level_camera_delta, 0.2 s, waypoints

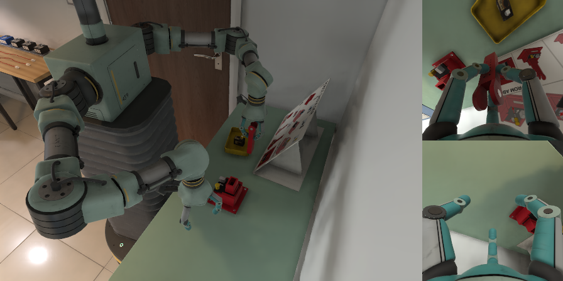R -62 701 432, 0 100 0, 46 0 89, 89, tips 0 -52 147, 46 26 147, -46 26 147. L 140 705 774, -2 100 -4, 44 4 89, 17, tips 0 16 146, 14 -8 147, -16 -9 146. Base. Camera 860, -2 69 73, 100 3 0

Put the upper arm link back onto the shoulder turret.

R500500500500500500501t500500500i500500500m500500500 L469481433498500501485t500494498i491505495m508504496 B500500500
